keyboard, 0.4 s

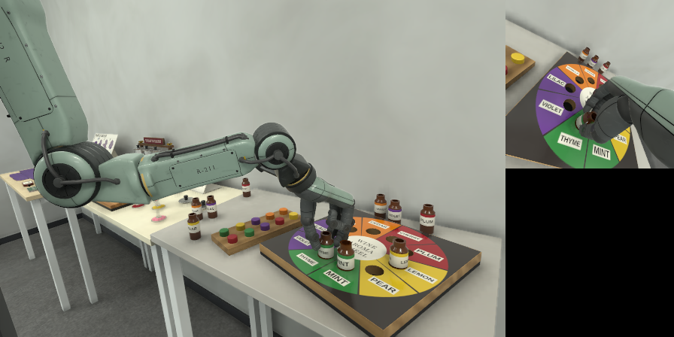R 135 314 559, 0 100 0, 92 0 39, 25, tips 20 32 149, 30 75 149, 8 77 150, -14 52 67. Base. Camera 384, -2 24 97, 100 8 0

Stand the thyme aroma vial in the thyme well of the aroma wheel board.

> f1 thumb 0 -12 2 index 1 5 1 middle 0 7 2
